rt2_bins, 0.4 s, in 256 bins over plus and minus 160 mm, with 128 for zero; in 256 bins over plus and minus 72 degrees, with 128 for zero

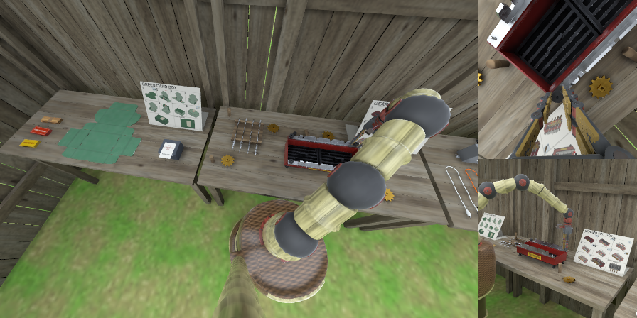R 427 -613 135, 0 -1 -100, 90 43 0, 24. Base. Camera 40 170 923, 46 -8 -88, -18 -98 0

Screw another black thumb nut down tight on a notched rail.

0 128 128 129 127 128 46 254 128 128 128
